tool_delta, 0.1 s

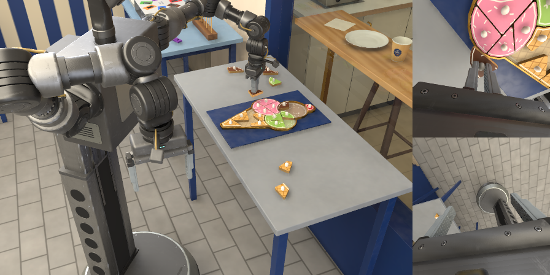R -114 660 720, 0 100 0, -95 0 -31, 110. L 189 1018 1685, 0 100 0, -47 0 -88, 13. Base. Camera 1945, -2 61 80, 100 3 0

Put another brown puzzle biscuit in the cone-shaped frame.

R500500500 L569481500500500516499 B500500500
